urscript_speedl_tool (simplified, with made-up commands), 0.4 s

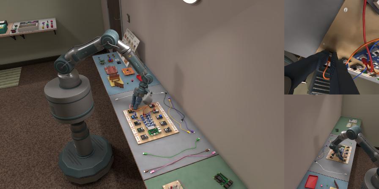R -84 1024 1248, -39 86 -32, 58 -4 -81, 8. Base. Camera 1063, -2 58 81, 100 3 0

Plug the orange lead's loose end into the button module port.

speedl(in_tool([0.006, -0.004, 0.016, -0.05, -0.03, 0.03]), a=5)
rq_move(235)
set_base([0.000, 0.000, 0.000])
